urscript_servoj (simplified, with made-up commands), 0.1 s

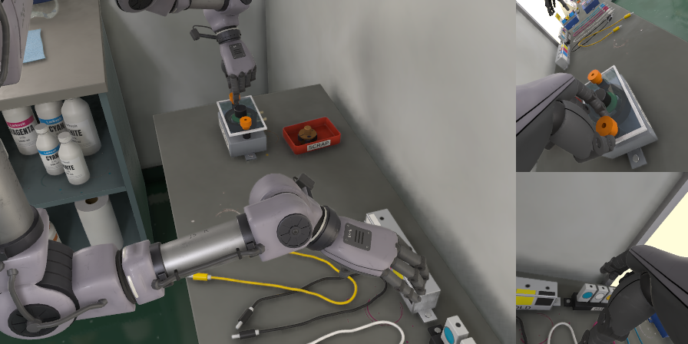R joints -7 3 105 158 50 -141, 493 -220 184, 30 -2 -95, 84 -47 27, 96, tips 15 -12 123, 26 105 124, 5 106 125, -16 106 122, -40 102 103. L joints 29 32 34 64 -86 -118, 415 484 97, 0 0 -100, -13 99 0, 11, tips 15 -30 124, 22 -67 125, 5 -45 63, -12 -43 56, -28 -40 51. Torso joints 761. Base. Camera 207 -662 838, 16 73 -66, 97 -26 -5
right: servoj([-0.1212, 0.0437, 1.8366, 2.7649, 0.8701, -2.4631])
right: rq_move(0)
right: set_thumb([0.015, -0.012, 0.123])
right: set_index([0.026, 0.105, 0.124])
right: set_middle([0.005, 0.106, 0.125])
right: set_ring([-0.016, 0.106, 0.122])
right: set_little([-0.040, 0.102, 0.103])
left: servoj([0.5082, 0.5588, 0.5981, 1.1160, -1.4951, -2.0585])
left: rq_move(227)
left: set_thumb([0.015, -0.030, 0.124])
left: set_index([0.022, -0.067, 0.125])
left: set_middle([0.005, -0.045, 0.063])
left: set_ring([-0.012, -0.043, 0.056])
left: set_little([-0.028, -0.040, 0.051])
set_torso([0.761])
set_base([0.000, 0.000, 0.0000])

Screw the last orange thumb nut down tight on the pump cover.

right: servoj([-0.1223, 0.0451, 1.8363, 2.7678, 0.8702, -2.4632])
left: servoj([0.6374, 0.5290, 0.3962, 1.0054, -1.5185, -2.2236])
left: rq_move(255)
left: set_thumb([0.016, -0.043, 0.120])
left: set_index([0.021, -0.050, 0.120])
left: set_ring([-0.012, -0.042, 0.056])
left: set_little([-0.027, -0.040, 0.051])
set_base([0.000, 0.000, -0.0002])
